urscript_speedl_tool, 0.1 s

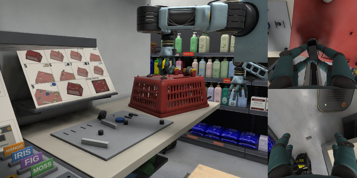R 650 257 1215, 0 100 0, -85 0 -52, 112, tips 19 -66 131, 19 66 131, -19 66 131, -19 -66 131. L 174 89 1039, 0 100 0, 64 0 77, 20, tips 18 19 130, 19 -18 130, -19 -5 126, -19 6 126. Base. Camera 303, 0 17 99, 100 0 0

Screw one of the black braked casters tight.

speedl(in_tool([0.000, 0.000, 0.000, 0.00, 0.00, 0.00]), a=5) # right
rq_move(0) # right
set_thumb([0.000, 0.000, 0.000]) # right
set_index([0.000, 0.000, 0.000]) # right
set_middle([0.000, 0.000, 0.000]) # right
set_ring([0.000, 0.000, 0.000]) # right
speedl(in_tool([0.004, -0.033, 0.001, -0.01, 0.03, 1.92]), a=5) # left
rq_move(243) # left
set_thumb([0.000, -0.026, -0.021]) # left
set_index([0.000, 0.032, -0.036]) # left
set_middle([0.000, 0.033, -0.032]) # left
set_ring([0.000, -0.033, -0.033]) # left
set_base([0.000, 0.000, 0.00])
